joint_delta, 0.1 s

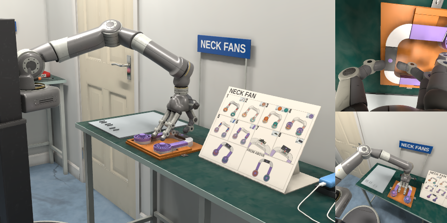R joints 24 69 -60 78 38 80 81, 421 -551 841, 0 -1 -100, -98 22 0, 26, tips 0 -26 158, 30 122 160, 0 24 160, -30 120 161. Torso joints 741. Camera -985 -1645 1378, 75 62 -24, 64 -77 1

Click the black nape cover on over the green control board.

R495493505510497492479491t500505500i500503498m500496500r500504496
